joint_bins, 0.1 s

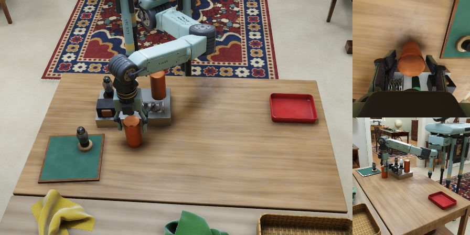R joints -33 102 79 83 79 102 129, 779 -98 89, 0 0 -100, -3 -100 0, 72. Torso joints 550. Base. Camera 1691 27 1081, -69 2 -73, 6 100 -3

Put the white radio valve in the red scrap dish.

130 133 125 123 124 133 129 153 128 128 128 128
